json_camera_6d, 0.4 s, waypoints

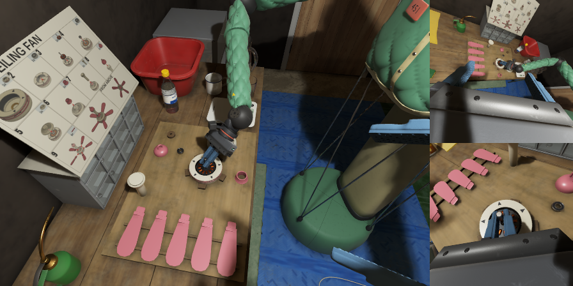R -37 71 873, -60 78 17, -63 -59 50, 11. L 137 45 212, -56 -5 82, 42 -88 23, 110. Camera 792, -1 -64 -77
{"right": {"position": [-0.037, 0.071, 0.873], "rotation": [-0.488, -0.193, -0.851, -0.632, -0.594, 0.498], "gripper": 0.011}, "left": {"position": [0.137, 0.045, 0.212], "rotation": [-0.714, -0.473, -0.517, 0.416, -0.880, 0.230], "gripper": 0.110}}

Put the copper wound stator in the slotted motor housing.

{"right": {"position": [-0.037, 0.072, 0.873], "rotation": [-0.489, -0.193, -0.851, -0.632, -0.594, 0.498], "gripper": 0.032}, "left": {"position": [0.138, 0.045, 0.212], "rotation": [-0.713, -0.474, -0.517, 0.417, -0.879, 0.231], "gripper": 0.110}}
